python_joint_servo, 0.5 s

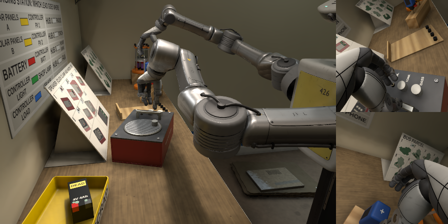R joints 71 92 -49 77 83 -76 27, 635 -684 1094, 1 2 -100, 92 -38 0, 70, tips 12 8 134, 25 94 136, 7 94 135, -11 94 132. L joints 86 17 -57 92 68 -71 33, 617 -214 971, -2 -5 -100, -53 85 -3, 34, tips 14 -26 134, 26 -76 135, 7 -76 135, -11 -43 71. Torso joints 579. Base. Camera 615 645 1271, -7 -93 -36, -100 6 2
right.servo_j([1.237, 1.613, -0.863, 1.344, 1.444, -1.318, 0.466])
right.gripper.move(0.070)
right.move_thumb(0.012, 0.008, 0.134)
right.move_index(0.025, 0.094, 0.136)
right.move_middle(0.007, 0.094, 0.135)
right.move_ring(-0.011, 0.094, 0.132)
left.servo_j([1.497, 0.305, -1.002, 1.601, 1.188, -1.233, 0.571])
left.gripper.move(0.034)
left.move_thumb(0.014, -0.026, 0.134)
left.move_index(0.026, -0.076, 0.135)
left.move_middle(0.007, -0.076, 0.135)
left.move_ring(-0.011, -0.043, 0.071)
torso.move(0.579)
base.move(0.000, 0.000, 0.000)

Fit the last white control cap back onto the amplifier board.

right.servo_j([1.236, 1.613, -0.864, 1.342, 1.445, -1.316, 0.465])
right.move_thumb(0.012, 0.007, 0.134)
right.move_index(0.025, 0.095, 0.135)
left.servo_j([1.442, 0.485, -0.980, 1.815, 1.222, -1.294, 0.575])
left.move_thumb(0.015, -0.025, 0.134)
left.move_index(0.025, -0.076, 0.135)
left.move_middle(0.006, -0.075, 0.135)
